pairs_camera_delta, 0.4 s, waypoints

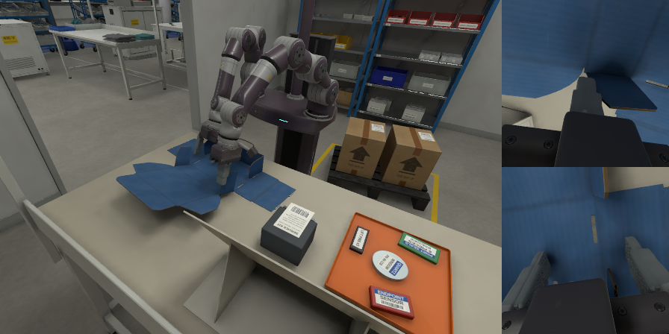R -193 -47 1074, -30 93 21, -79 -37 49, 94. L -97 44 835, -21 90 38, 61 -19 77, 0. Base. Camera 592, 4 -83 -56

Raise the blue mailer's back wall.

R: position x=+0 y=+6 z=+5 rotation rx=-0.7 ry=+0.6 rz=-0.2 | L: position x=+35 y=-36 z=+27 rotation rx=-0.4 ry=-0.2 rz=+0.4 | base forward=+0 left=+0 turn_left=+0.0
